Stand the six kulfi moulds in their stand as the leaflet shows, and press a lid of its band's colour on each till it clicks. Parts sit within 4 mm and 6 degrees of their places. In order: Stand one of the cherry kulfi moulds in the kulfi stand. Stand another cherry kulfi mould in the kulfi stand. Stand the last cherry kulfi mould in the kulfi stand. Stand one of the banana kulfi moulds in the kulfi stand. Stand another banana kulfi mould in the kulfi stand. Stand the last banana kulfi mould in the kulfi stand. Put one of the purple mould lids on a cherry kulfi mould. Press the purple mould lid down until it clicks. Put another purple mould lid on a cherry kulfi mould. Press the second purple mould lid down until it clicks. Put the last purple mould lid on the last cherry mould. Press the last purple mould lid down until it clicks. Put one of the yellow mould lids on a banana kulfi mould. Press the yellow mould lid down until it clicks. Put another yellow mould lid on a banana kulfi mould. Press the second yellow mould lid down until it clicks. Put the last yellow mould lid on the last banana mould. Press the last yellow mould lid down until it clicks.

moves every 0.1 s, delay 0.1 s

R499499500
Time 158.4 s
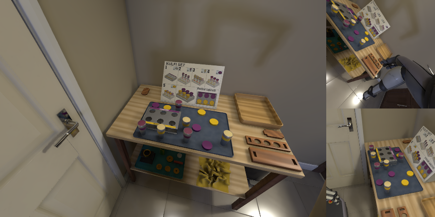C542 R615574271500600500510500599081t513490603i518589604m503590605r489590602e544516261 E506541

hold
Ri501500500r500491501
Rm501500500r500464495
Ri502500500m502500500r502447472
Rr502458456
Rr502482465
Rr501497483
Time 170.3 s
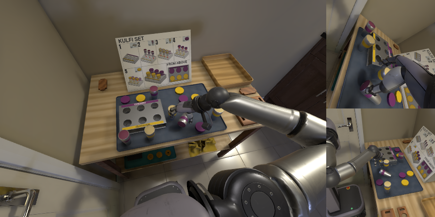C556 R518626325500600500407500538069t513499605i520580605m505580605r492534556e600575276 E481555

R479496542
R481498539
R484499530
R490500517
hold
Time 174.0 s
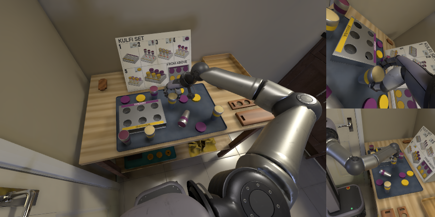C556 R510628357500600499407500537039t513511605i520563605m505563605r492535548e584572299 E481555

R499514508r500501499
R500517501501501500500
R500514499
R499508499
R499503499
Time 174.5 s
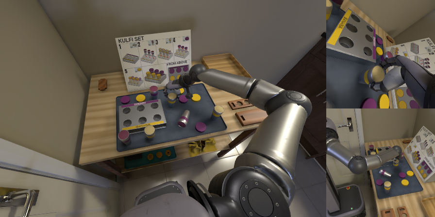C556 R510634359500600500408500538039t513511605i520563605m505563605r492536547e582574301 E481555

hold
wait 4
R500498498
hold
hold
hold
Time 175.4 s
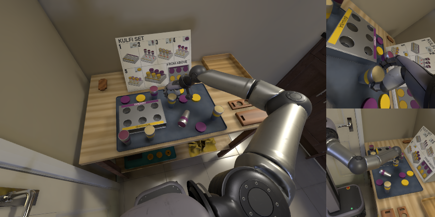C556 R510634359500600500408500538039t513511605i520563605m505563605r492536547e583574300 E481555

R499499499
hold
Rt501514498i499493499m500493498
R499498499t501500500i500499500m500499500
R499497499t500499500i500501500m500501500
R499496499t500498500i500503500m500503500
R499489499t500498500i500504500m500504500
R500478499t500494500i500508500m500509500r500499502
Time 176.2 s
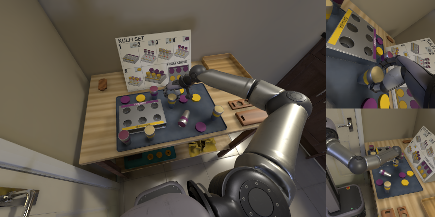C556 R510632359500600500408500538046t513508605i520566605m505566605r492536547e583573300 E481555

R501472494t500488500i500514500m500515500r500499504
R504473485t500491500r500499506
R509481475503500498500
R514490466509501496500r500499504
R517497460515501493500t500501500r500499503
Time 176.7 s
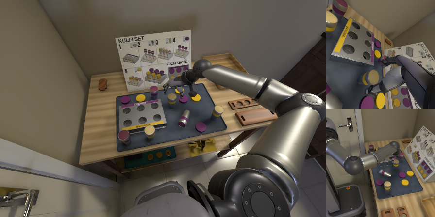C556 R513623352502600504408500539071t513497605i520580605m505581605r492534553e589571294 E481555

R518500457518502492500r500500502
R516505460517502492500
R513513466515502493500
R510520472513501494500
R509523475513501494500
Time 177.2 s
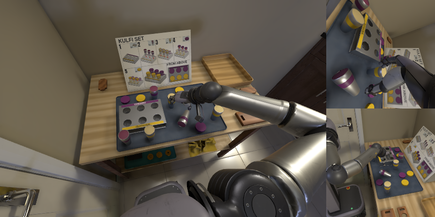C556 R520627337513595529409500541070t513498605i520580605m505581605r492534555e599574278 E481555

R508527478510501495500
R506534482506500497500
R503532488
R501521494
hold
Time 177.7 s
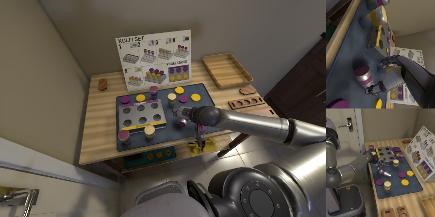C556 R523639330517591537409500542070t513498605i520580605m505581605r492534555e601576274 E481555

hold
hold
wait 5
R499500501
hold
hold
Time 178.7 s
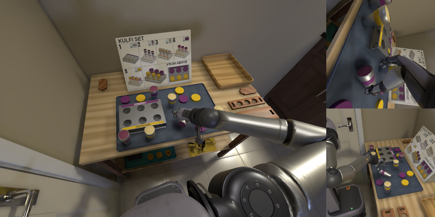C556 R523640330517591537409500542070t513498605i520580605m505581605r492534555e601576274 E481555

hold
R499509500t500503500i500496500m500496500
R499519500t500504500m500495500
R499524500i500496500m500495500
R499521500t500503500i500495500m500495500
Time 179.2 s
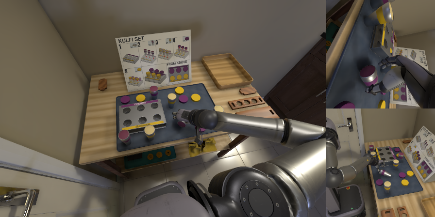C556 R523645331517591537409500542062t513502605i520576605m505576605r492534555e600577276 E481555

R499514499t499503500m500495500
Rt499503500i500495500m500495500
Rt500503500i500495500m500495500
Rt500503500i500495500m500495500
Rt500503500i500495500m500495500
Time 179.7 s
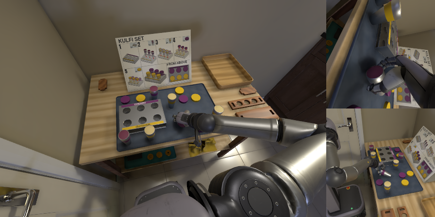C556 R523649330517591537409500542050t513506605i520569605m505569605r492534555e599577278 E481555

Rt500503500i500495500m500495500
Rt500504500i500495500m500495500
Ri500495500m500495500
Rt500499500i499500500m500494500
Rt501509499i499495499m500496498
Rt502528495i498487497m500489496r500500498
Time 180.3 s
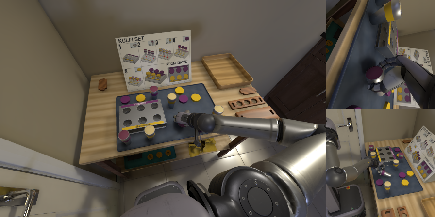C556 R523648330517591537409500542043t512507605i520563606m505562606r492534555e599577278 E481555

Rt504544485i498479494m499482492
Rt504546482i498477493m499479491r500500498
Rt505547481i498474491m499476490r500500498
Ri497473491r500500498
R499497500r500500498
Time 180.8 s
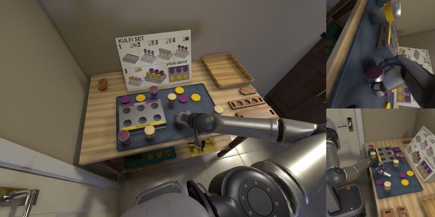C556 R523649330517591537409500542038t513511605i521562605m502560605r492534552e599577278 E481555

R499484500r500500498
R499469500
R499458499t501547480m504480491r500500498
R499454499
R499454499
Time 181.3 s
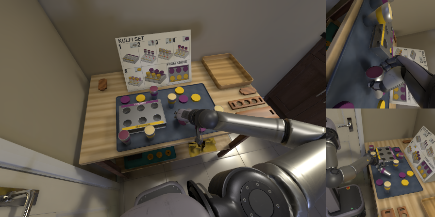C556 R523638330517591537409500542038t515511605i517562605m503559605r492534549e601576273 E481555

R499454499t500547480r500501498
R499454499e503496494
R499454500
R499455500
R497457500499500501500i499475492m499477490r500501499
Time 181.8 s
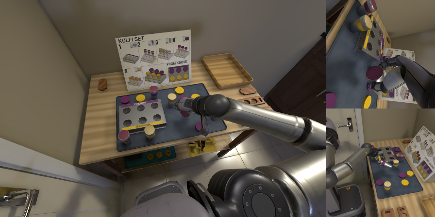C556 R523618330517591537409500542038t510511604i519562605m506561605r492535547e602575270 E481555

R487469503494500503500
R475483507487500506500
R466494510483500508500t510546481m497476489
R463498511481500509500
R463499510481500509500t513546481i495477492
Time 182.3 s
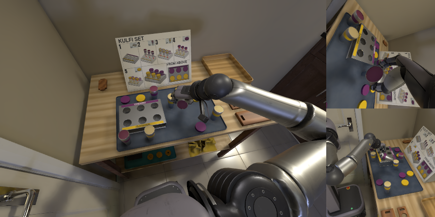C556 R513608332509598519409500541037t506511604i523560605m507561606r492536546e597571282 E481555

R463499510481500509500
R463499510481500509500t512547480
R463499510481500509500
R463499510481500510500
R464500510481501510500e474501527
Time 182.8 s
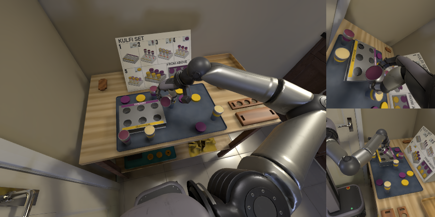C556 R499608335497600492409500541038t513510605i522561606m507560605r492536546e586567297 E481555

R464500510481501510500i495475491e474504525
R464500509481500509500e471506525
R463500509481500509500
R463500509481500509500
R463500509481500510500
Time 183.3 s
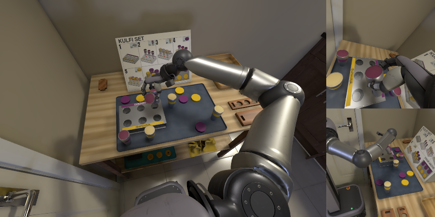C556 R482609339483591463409500542038t516510605i519562606m506560605r492536546e572570308 E481555

R464500509481500510500
R464501509482500509500
R464501509482500509500t502547480i498474491m498479490
R464501509481501509500
R464501508481501510500
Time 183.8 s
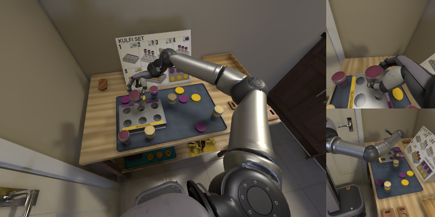C556 R464609343471571436409500541038t515510605i519562606m503559605r492536546e556576315 E481555

R463501508481501509500
R465503507482500509500
R475510504487500506500e467521502
R488518501
R497523500t502547480m502479491
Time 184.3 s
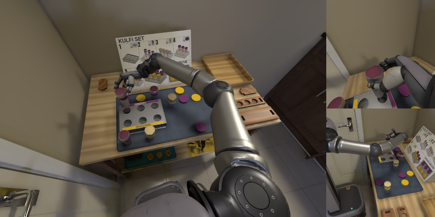C556 R452610345464551422409500542038t515510605i519562606m503559605r492536546e541584317 E481555

R500522499
R500515499
R499508499
hold
hold
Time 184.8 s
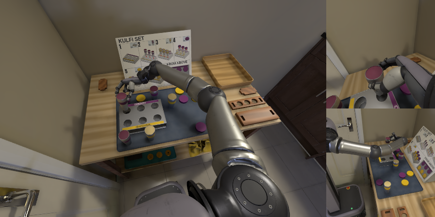C556 R452618345464551422409500542038t512510605i521562606m506560605r492536546e539587317 E481555

hold
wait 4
R500498497
hold
hold
hold
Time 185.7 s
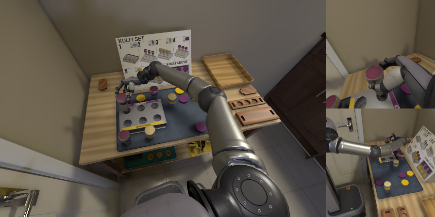C556 R452618345464551422409500542038t511511605i521562606m506560605r492536546e540587317 E481555

hold
R499505499501500498500
R498512499502500495500t507547480m498477490
R498522499
R498528499
R499531499
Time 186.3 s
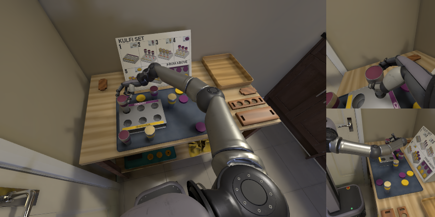C556 R452624345466554423409503542038t513510605i521562606m506560605r492536546e538589317 E481555

R499529499
R500523498
R500516498
hold
hold
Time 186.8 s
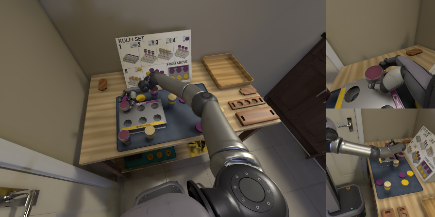C556 R452634345466554423409503542038t513510605i521562606m506560605r492536546e535593316 E481555

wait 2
R500499499t503526495i498487497m499488496
R500498500t500499500i500499500m500499500
R500497500t500499500i500501500m500501500
R501496501t500498500i500503500m500503500
R503490505t501498500i500504500m500504500
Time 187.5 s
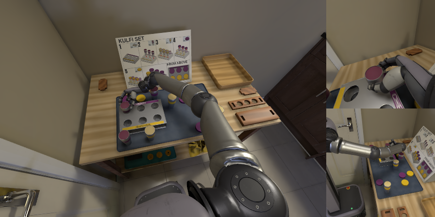C556 R452634345466554423409503542043t512507605i521563606m506562606r492536546e534593316 E481555

R505484510t501495499i500507500m500507500r500499502
R506479515t501491499i499514499m500514499r500498505
R506477515502500499500t500491499i499514499m499514499r500498505
R504482508508500497500t500495500i499509499r500499505
R500487499514499494500t500499500i500503500m499504500r500500504e518486502
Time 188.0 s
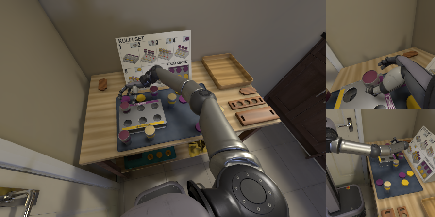C556 R454627351466555424409503542068t513498604i520579605m506578605r492534551e533588317 E481555

R498492493519499491500r500500503
R496493491521500491500r500500502
R496493490522500491500
R496493490522500491500
R496493490521500490500t500501501
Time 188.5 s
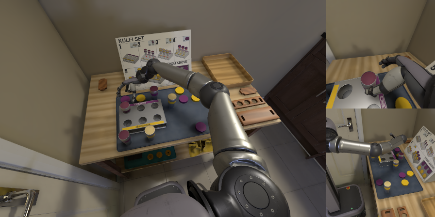C556 R453624349475578443409502542069t513498604i520580605m505580605r492534555e543579318 E481555

R496494490521500490500
R496494490521499491500
R496494490521499491500
R496495490521499491500e500471498
R496495489522500490500e498471497
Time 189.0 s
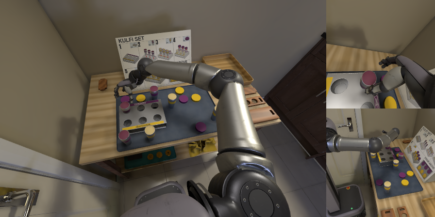C556 R452622346487595471409501542069t513499605i520580605m505580605r492534555e545566318 E481555

R496495489522500490500e495470496
R496495490520500491500e490471496
R496496493514499494500
hold
hold
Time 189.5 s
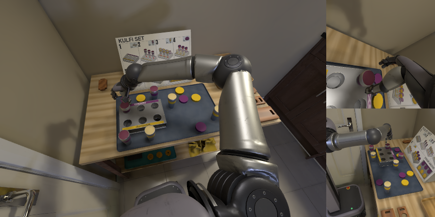C556 R452621344499600499409500542068t513499605i520580605m505580605r492534555e543556316 E481555

hold
hold
R502501483
R504503467
R507505449e511487495
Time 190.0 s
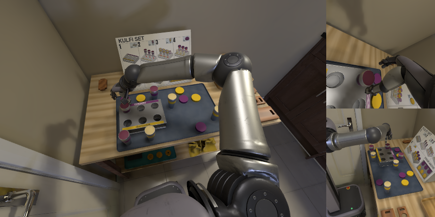C556 R452621341500600500409500542068t513499605i520580605m505580605r492534555e544555316 E481555

R509506439e511491496
R510507433e509496497
R509507433e506500499
R508506442
R506505455
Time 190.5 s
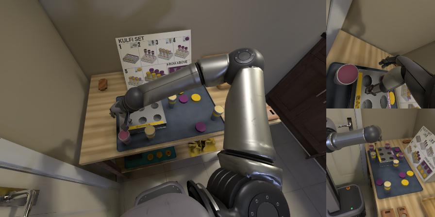C556 R457625312500600500409499542068t513499605i520580605m505580605r492534555e547553315 E481555

R503503472
hold
hold
hold
hold
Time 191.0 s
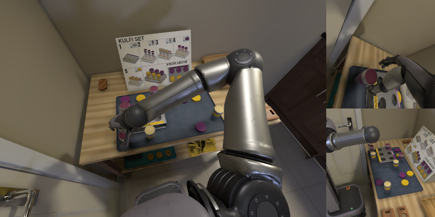C556 R458626305500600500409500542068t513499605i520580605m505580605r492534555e546553315 E481555

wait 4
R499500500
hold
hold
R500500499
hold
hold
R499510499t500503500i500494500m500495500
R499519498
R499523498t500503500i500495500m500495500
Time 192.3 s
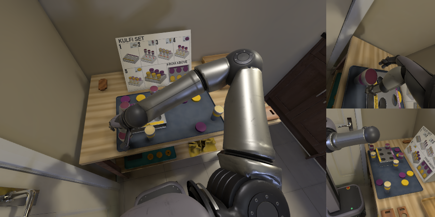C556 R457629305500600500409500542062t513501605i520576605m505576605r492534555e546555316 E481555

R499520499t500503499i500494500m500495500
R499512499i500494500m500495500
Rt500504500i500495500m500495500
Rt500506500i500495500m500495500
Ri500495500m500495500
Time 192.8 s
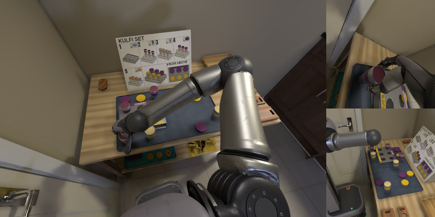C556 R457634305500600500409500542051t513505604i520569605m505570605r492534555e544559317 E481555

Rt500505500i500495500m500495500
Rt500505500i500495500m500495500
Rt499500500i499500500m500495500
Rt500506500i499498500m500498500
Rt501517498i499493499m500494498r500500498
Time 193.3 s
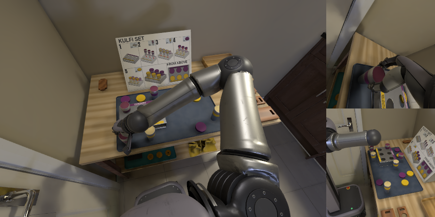C556 R457634305500600500409500542043t513508604i520565605m505564606r492534555e544559317 E481555

Rt502526495i499488498m500490497
Rt502526494i499487497m500488496r500500497
Rt502527494i499485497m500486496
Rr500500498
R500497499r500500498
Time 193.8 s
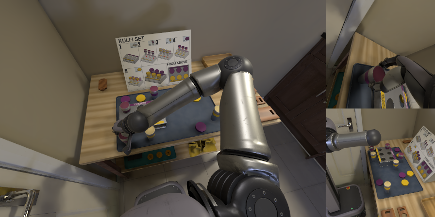C556 R457634305500600500409500542040t513511605i520563605m505564605r492534552e544559317 E481555

R500486500r500500498
R500473500
R500459502r500501498
R502453507500501500500
R505458519500502500500e519479489
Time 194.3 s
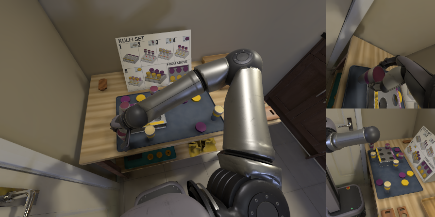C556 R458622306500600500409500542040t513511605i521563605m506564605r492535549e547550314 E481555

R509468532500502500500r500501498
R513480545500503500500
R516487553500503500500
R517491558500504500500
R517493558501503500500
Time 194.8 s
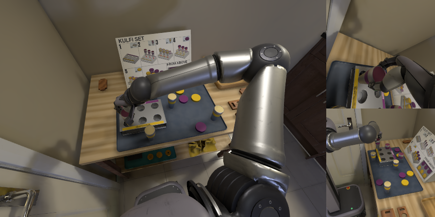C556 R463613325499600500411500546040t513511605i521563605m506564605r492536547e556548311 E481555

R517498557501504500500e509512501
R516505552e506515503
R512512540500503499500e501515505
R507516526
R503513512
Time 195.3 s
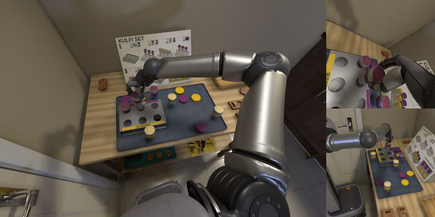C556 R469616346500600500413500550040t513511605i521563605m506564605r492536547e558554312 E481555

R501506504501500500500
R500501500
hold
hold
hold
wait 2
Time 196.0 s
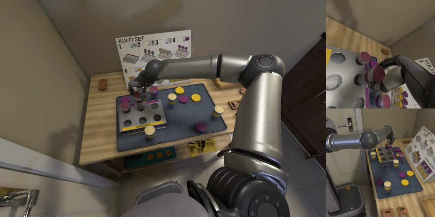C556 R470618348500600500413500549040t513511605i521563605m506564605r492536547e558555312 E481555

hold
R499498498
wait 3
R498511499499500499500
R496524500498500498500
R496535500
R498536500
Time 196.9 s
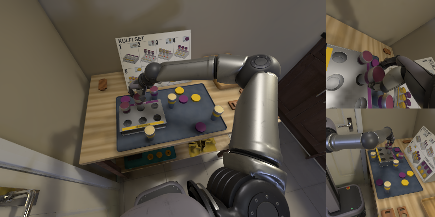C556 R469624348502600499413502549040t513511605i521563605m506564605r492536547e556556314 E481555

R499529499
R500521498
R499511498
hold
hold
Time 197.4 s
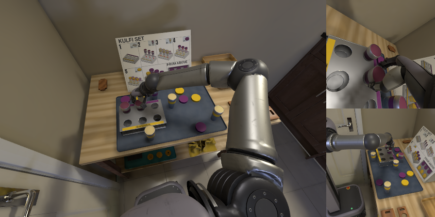C556 R469633348501600499413502549040t513511605i521563605m506563605r492536547e553559315 E481555

hold
Rt502521496i499490498m499490497
R500499500t501507499i500497499m500497499
R500498500t500499500i500501500m500501500
R500495500t500498500i500502500m500502500
R500487500501500501500t500497500i500503500m500503500e505498498
R501478501502500502500t500497500i500504500m500504500e509496496
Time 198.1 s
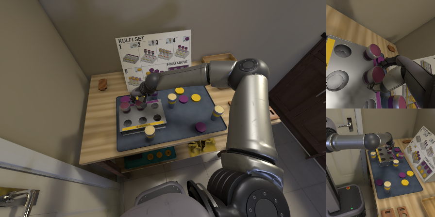C556 R469632348501600499413502550045t513508605i521566605m505566605r492536547e554559315 E481555

R506478507t500491500i500512500m500511500r500499504
R512483515t500491500i499513500m500513500r500498505
R520490528r500499506
R526496537r500500505
R530499543t499499500m500501500r500500503
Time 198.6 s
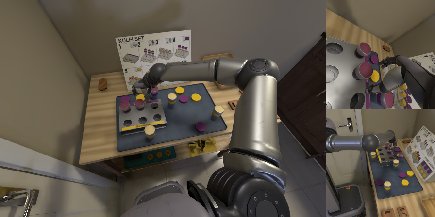C556 R475625357500600500413500550069t513498605i520580605m505580605r492534553e559559313 E481555

R531500543r500500502
R527500537
R520500528t500501500
R511499516
hold
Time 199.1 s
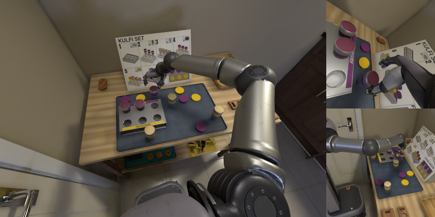C556 R486625372500600500413500549069t513499605i520580605m505580605r492534555e560564313 E481555

hold
hold
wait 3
R499509499t500504500i500495500m500495500e499508502
R499519499
R499524499t500504500i500495500m500495500
